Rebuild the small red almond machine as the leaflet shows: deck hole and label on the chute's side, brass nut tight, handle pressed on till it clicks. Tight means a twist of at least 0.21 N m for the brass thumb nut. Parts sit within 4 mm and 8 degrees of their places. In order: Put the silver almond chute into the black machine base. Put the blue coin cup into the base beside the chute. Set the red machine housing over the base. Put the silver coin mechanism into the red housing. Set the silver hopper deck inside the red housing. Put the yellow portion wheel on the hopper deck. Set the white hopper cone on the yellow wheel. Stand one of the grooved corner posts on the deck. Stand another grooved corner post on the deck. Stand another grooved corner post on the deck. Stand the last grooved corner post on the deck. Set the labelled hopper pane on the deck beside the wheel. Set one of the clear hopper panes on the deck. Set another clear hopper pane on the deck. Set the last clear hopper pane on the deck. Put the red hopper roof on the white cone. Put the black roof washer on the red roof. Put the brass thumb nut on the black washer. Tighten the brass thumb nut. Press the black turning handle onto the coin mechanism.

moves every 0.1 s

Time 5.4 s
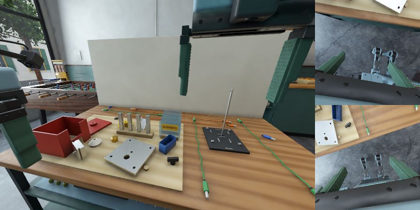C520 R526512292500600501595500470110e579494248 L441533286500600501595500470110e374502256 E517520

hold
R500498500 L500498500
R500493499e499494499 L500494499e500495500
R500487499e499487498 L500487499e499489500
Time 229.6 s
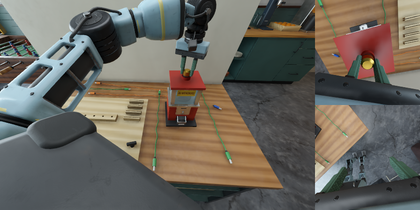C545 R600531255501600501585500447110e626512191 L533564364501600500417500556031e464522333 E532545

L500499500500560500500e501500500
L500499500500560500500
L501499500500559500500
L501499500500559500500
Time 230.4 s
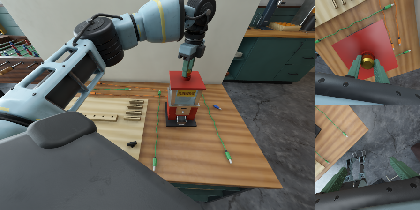C545 R600531255501600501585500447110e627512191 L533565364501600501571499571031e464525333 E532545

L501499500500560500500
L501499500500560500500
L501499500500560500500
L501499500500559500500
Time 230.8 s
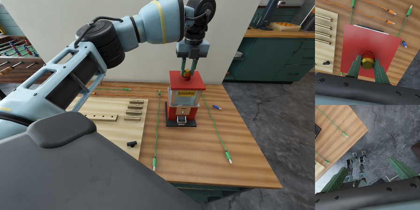C545 R600531255501600501585500447110e627512191 L533565364501600500599499490031e464527334 E532545

L501499500500559500500
L501499500500560500500e500497499
L501499500500556500500
L501499500500535500500
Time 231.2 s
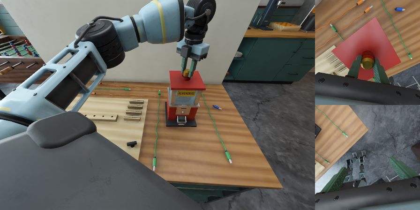C545 R600531255501600501585500447110e627512191 L533565364501600500561500421031e464527334 E532545

L501499500500513500500
hold
hold
L501499500500499500511
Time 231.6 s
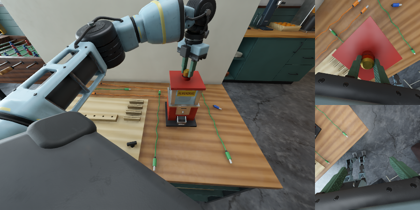C545 R600531255501600501585500447110e627512191 L533565364501600500557500418032e464527334 E532545

hold
hold
hold
L499500500500496500500
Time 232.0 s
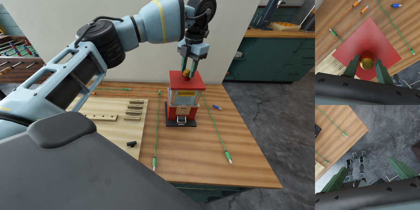C545 R600531255501600501585500447110e627512191 L534564364501600500558500418042e465527334 E532545

L499500500500476500500
L500500500500454500500
L500500500500442500500
L500500500500440500500
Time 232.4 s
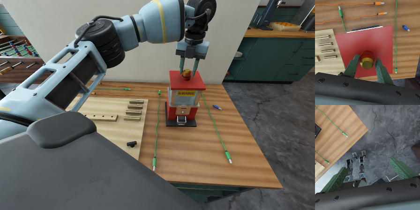C545 R600531255501600501585500447110e627512191 L533564364501600501596499472042e464526334 E532545

L499500500500441500500
L499500500500441500500
L500500500500440500500
L500500500500440500500
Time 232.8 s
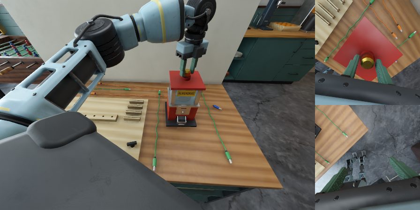C545 R600531255501600501585500447110e627512191 L533564364501600501583499556042e464526334 E532545

L500500500500440500500e500495499
L500500500500440500500
L500500500500441500500
L500500499500441500500
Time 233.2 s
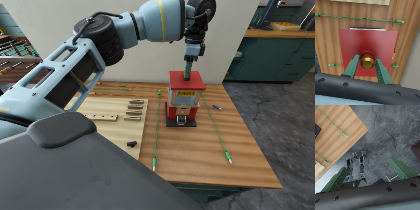C545 R600531255501600501585500447110e627512191 L533565364500600500510500600042e464524333 E532545

L500500500500440500500
L500500500500440500500
L500500500500440500500e499495499
L500500499501441500500
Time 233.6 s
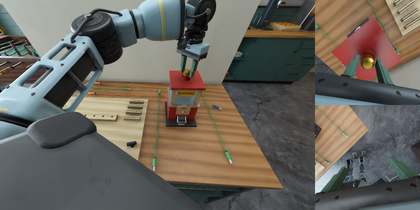C545 R600531255500600501585500447110e626512191 L533564364501600500429501570042e464523333 E532545

L500500500501441501500
L500499500500441500500
L500500500500440500500
L500500500500440500500
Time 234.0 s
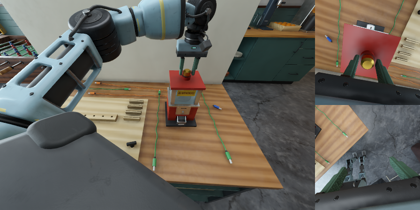C545 R599531255501600501585500447110e626512191 L533564364500600500401500490042e464521332 E532545

L501500500500441500500e501492497
L500500500500441500500
L500499500500440500500
L500501500500440500500
